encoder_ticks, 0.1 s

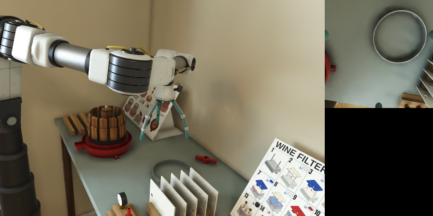R joints 72 80 -79 101 -94 84 -33, 433 -424 174, 0 0 -100, -58 -81 0, 175, tips 0 -102 197, 88 51 196, -88 51 196. Torso joints 491. Base. Camera -320 -1073 674, 70 61 -37, 67 -74 6
2871,2961,1149,3199,975,3007,1668,175,0,-102,197,88,51,196,-88,51,196,491,0,0,2048

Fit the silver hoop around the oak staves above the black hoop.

2828,2971,1134,3109,971,2943,1577,175,0,-101,196,88,51,197,-89,51,196,491,0,0,2048
